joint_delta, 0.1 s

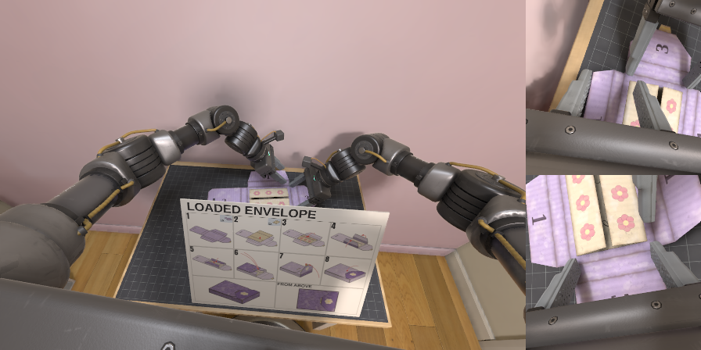R joints 62 18 -81 66 -58 10 -150, 543 -33 17, -12 62 -78, 98 19 0, 86. L joints 60 15 -67 62 -61 -5 -136, 608 20 47, 8 -60 -80, -98 -19 4, 52. Torso joints 784. Base. Camera 123 11 672, 60 9 -80, 15 -99 0

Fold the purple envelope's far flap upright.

R494498495498504491498501 L500506505525489493520499 B500500500
